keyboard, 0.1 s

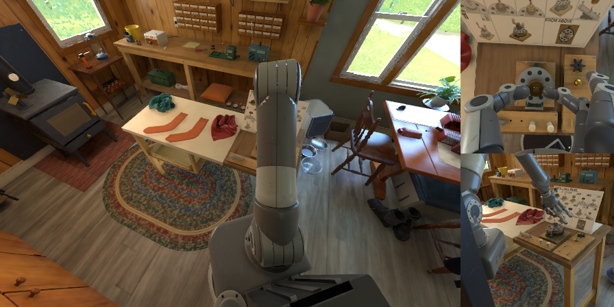R 246 746 713, 16 91 39, 92 0 -38, 22, tips 0 -26 158, 30 100 174, 0 20 160, -30 100 174. Base. Camera 894, 0 79 61, 100 0 0

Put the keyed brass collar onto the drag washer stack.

> a1 f3 x15
